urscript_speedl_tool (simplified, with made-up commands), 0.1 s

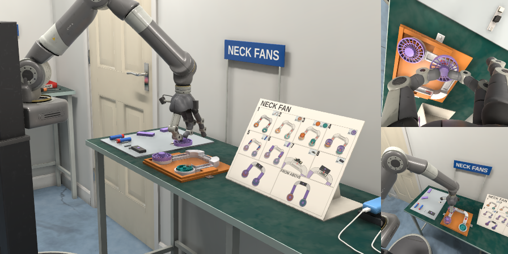R -26 492 1814, 0 100 0, 54 0 84, 15, tips 0 -21 159, 30 103 172, 0 17 160, -30 103 172. Camera 1378, 0 24 97, 100 -1 0

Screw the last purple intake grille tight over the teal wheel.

speedl(in_tool([-0.113, -0.243, 0.003, 0.02, 0.00, -1.45]), a=5)
rq_move(254)
set_thumb([0.000, 0.000, 0.000])
set_index([0.000, 0.000, 0.000])
set_middle([0.000, 0.000, 0.000])
set_ring([0.000, 0.000, 0.000])
